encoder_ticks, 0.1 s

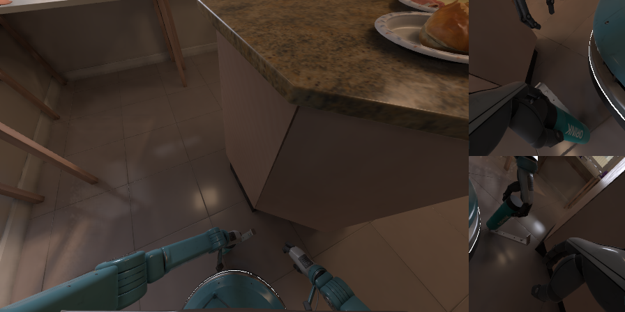R joints -10 27 -21 87 6 -7 5, 281 -239 263, 0 0 -100, 91 42 0, 46, tips 15 17 124, 24 77 125, 7 77 125. L joints 38 6 -75 51 17 -28 -2, 341 24 202, -12 25 -96, -40 87 28, 47, tips 16 -13 124, 25 -75 126, 6 -76 125. Torso joints 23. Base. Head 0 57. Camera 287 0 1052, 54 0 -84, 0 -100 0
1933,2351,1807,3037,2114,1971,2102,46,15,17,124,24,77,125,7,77,125,2477,2116,1193,2630,2247,1725,2024,47,16,-13,124,25,-75,126,6,-76,125,23,0,0,2048,2049,2700

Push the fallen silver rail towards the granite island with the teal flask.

1934,2351,1806,3036,2114,1972,2102,46,15,17,124,24,78,125,7,78,125,2476,2116,1192,2628,2249,1729,2022,32,18,-51,113,22,-57,121,6,-59,119,24,0,0,2048,2049,2700
